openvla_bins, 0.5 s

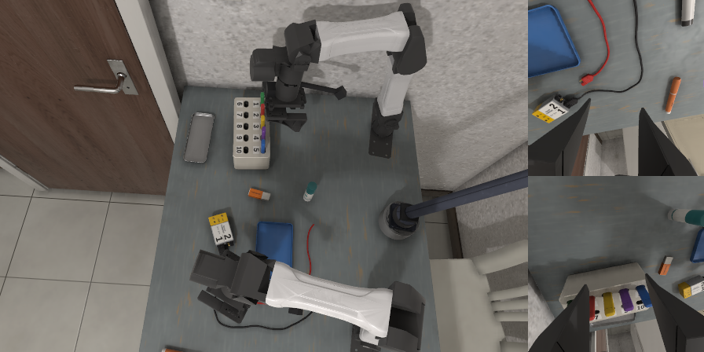R 85 -157 965, -13 52 85, 9 86 -51, 75. L -46 276 813, -27 36 89, -46 77 -45, 65. Camera 988, 4 -39 -92

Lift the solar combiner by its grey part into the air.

105 213 92 113 76 80 255 142 126 116 121 114 198 204
